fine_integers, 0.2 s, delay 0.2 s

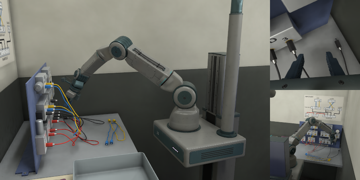R 593 -473 108, 44 -22 -87, -45 -89 0, 48. Base. Camera 648 1034 555, -30 -92 -23, -95 31 -1
59339,-47346,10765,28558,-6744,7485,4756,0,0,0

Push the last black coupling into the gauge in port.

55889,-51948,6867,24320,-12601,8049,4756,0,0,1
